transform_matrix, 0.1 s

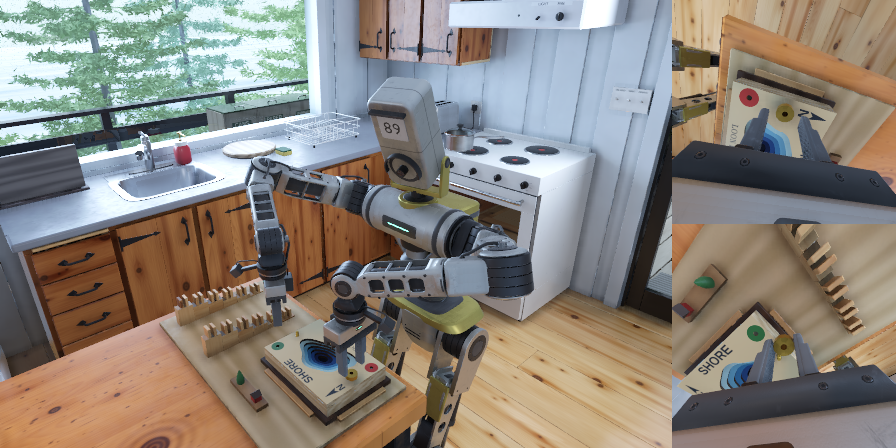R 446 -83 111, 0 0 -100, -46 -89 0, 27. L 414 159 105, -1 0 -100, 100 9 -1, 42. Base. Camera 928 770 802, -56 -71 -42, -77 63 -3
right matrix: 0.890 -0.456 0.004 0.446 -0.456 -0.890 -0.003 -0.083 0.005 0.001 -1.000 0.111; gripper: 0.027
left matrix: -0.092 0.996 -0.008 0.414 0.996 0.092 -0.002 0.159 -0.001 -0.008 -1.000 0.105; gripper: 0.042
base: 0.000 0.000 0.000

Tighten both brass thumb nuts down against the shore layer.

right matrix: 0.961 -0.278 0.004 0.430 -0.278 -0.961 -0.002 -0.052 0.005 0.001 -1.000 0.104; gripper: 0.000
left matrix: -0.094 0.996 -0.007 0.414 0.996 0.094 -0.004 0.160 -0.003 -0.007 -1.000 0.104
